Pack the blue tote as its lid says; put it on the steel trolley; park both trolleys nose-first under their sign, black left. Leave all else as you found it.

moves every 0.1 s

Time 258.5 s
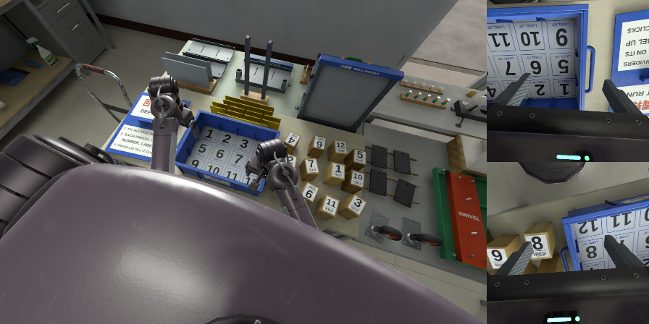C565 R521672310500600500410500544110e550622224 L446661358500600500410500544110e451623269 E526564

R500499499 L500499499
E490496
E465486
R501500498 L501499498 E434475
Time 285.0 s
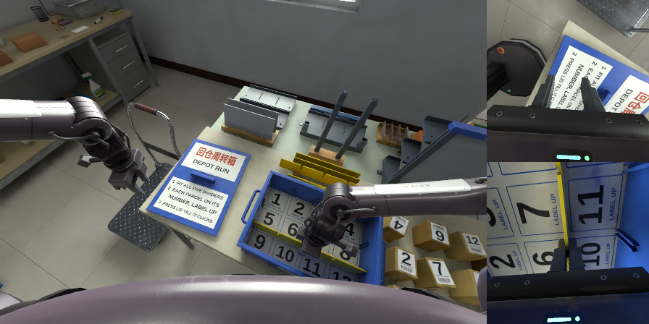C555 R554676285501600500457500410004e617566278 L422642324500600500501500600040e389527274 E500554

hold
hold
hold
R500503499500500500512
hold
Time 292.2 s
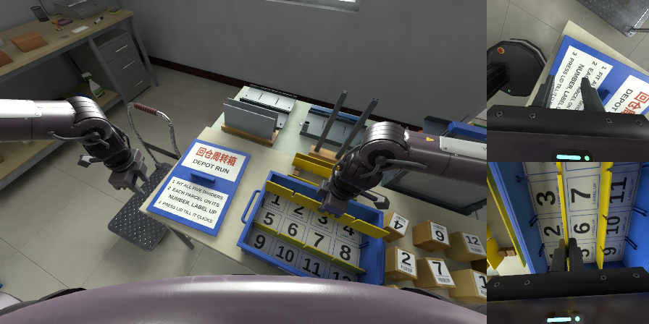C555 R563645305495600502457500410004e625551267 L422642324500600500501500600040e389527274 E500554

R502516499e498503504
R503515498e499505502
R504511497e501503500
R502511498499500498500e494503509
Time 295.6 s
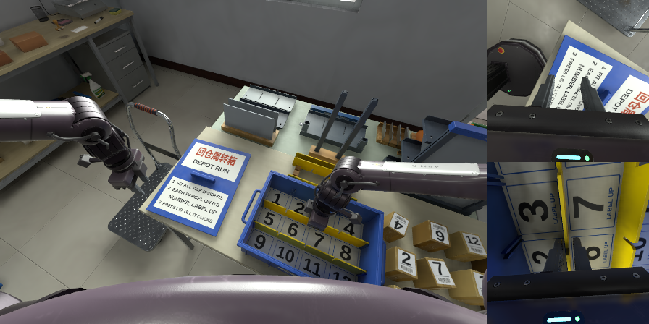C555 R563673305500600500457500410016e618561278 L422642324500600500501500600040e389527274 E500554

R501456500
R504453506
R509457518
R514471531e499486503
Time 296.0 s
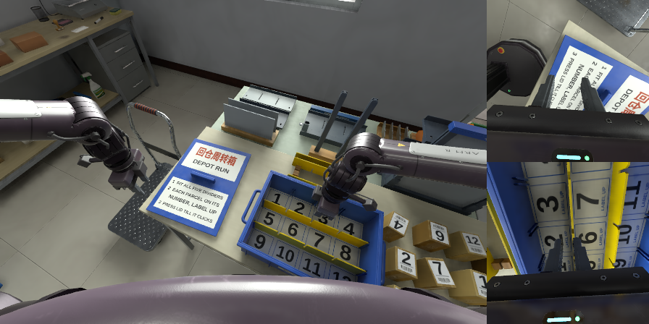C555 R565654309500600500457500410016e622554273 L422642324500600500501500600040e389527274 E500554

R519489541e492491511
R521500545500499500500e489496515
R522503547
R519503541
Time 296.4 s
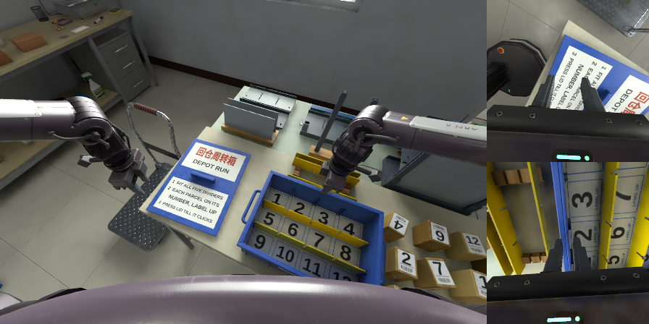C555 R574652328500600499458499409016e618551278 L422642324500600500501500600040e389527274 E500554

R515503531
R509501519
R504500508
hold
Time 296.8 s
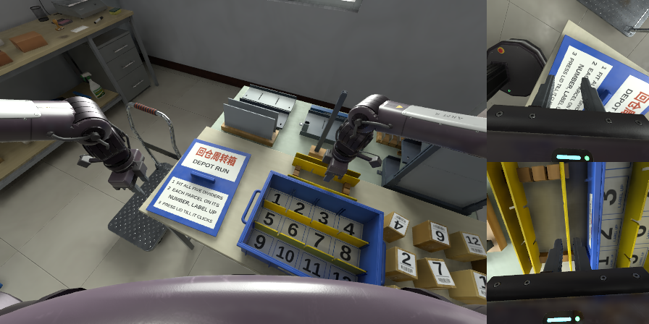C555 R579653338500600500458500409016e615552282 L422642324500600500501500600040e389527274 E500554

hold
R500499498
hold
R500501499
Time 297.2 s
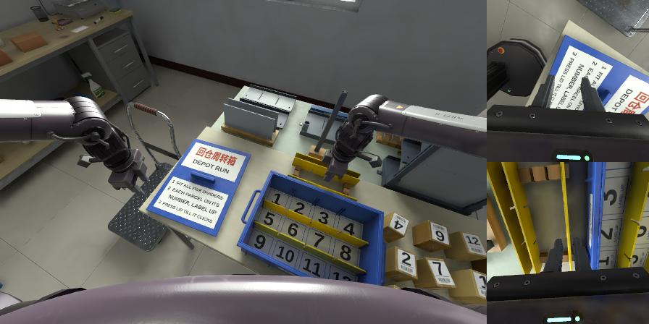C555 R579653338500600500458500409016e615552282 L422642324500600500501500600040e389527274 E500554

R500508499
R500517499
R501528499
R501533500500501500500
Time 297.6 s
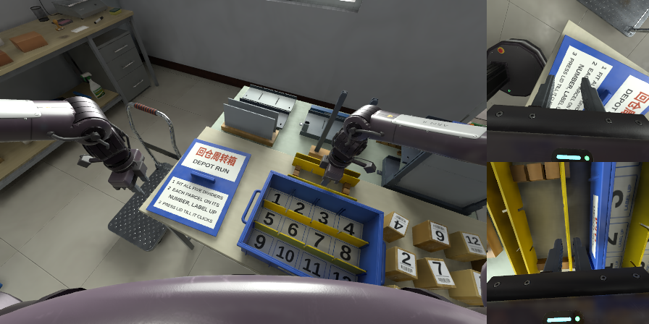C555 R579662338500600500458499409016e614555283 L422642324500600500501500600040e389527274 E500554

R500531500e489513510
R500526500
R500521499
R501517499
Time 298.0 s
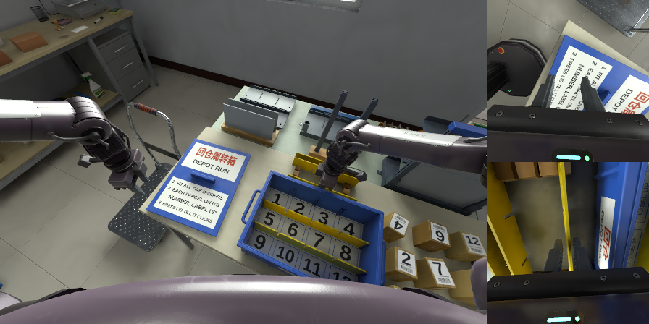C555 R579674339500600499457499410016e610561286 L422642324500600500501500600040e389527274 E500554

R501510500
R500503499
hold
R500499499500500500484
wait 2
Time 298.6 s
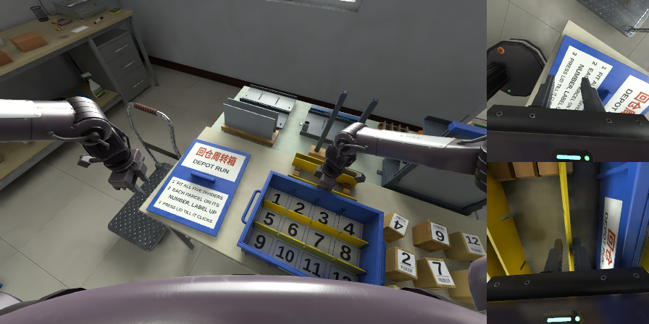C555 R579676339500600499457499410016e609562287 L422642324500600500501500600040e389527274 E500554

R500499498
hold
hold
hold
hold
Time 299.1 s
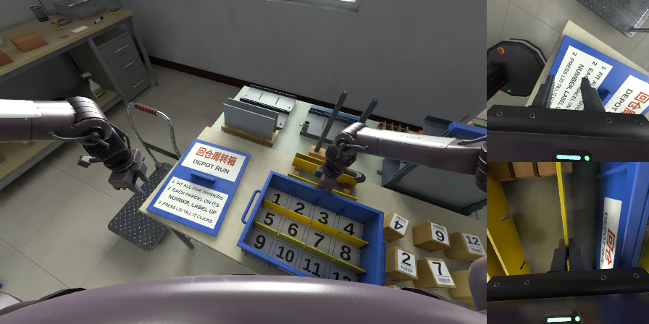C555 R579676339500600500457500410003e610562286 L422642324500600500501500600040e389527274 E500554

R500489499
R500477499
R500465499
R500457499500499500500
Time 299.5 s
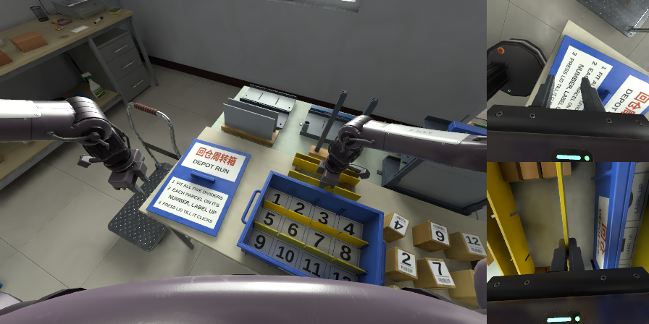C555 R579667339500600500457500410003e612558284 L422642324500600500501500600040e388527274 E500554

R500452499500494500500e507477496
R499451499500488500500e505477495
R495459495500485499500e502481497
R491470491500483499500
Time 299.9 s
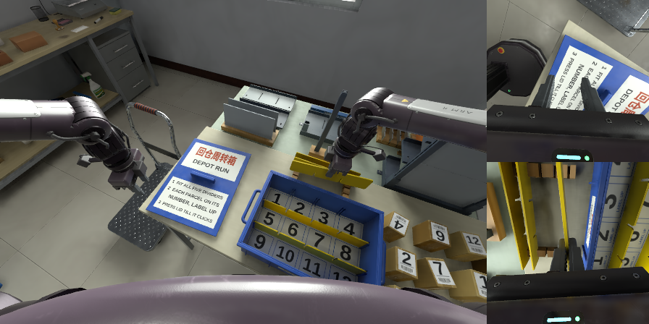C555 R578646338500600500472500404003e616548281 L422642324500600500501500600040e388527274 E500554

R488484488500482499500
R486495486500482499500
R483499486500482499500
R482500484500483500500
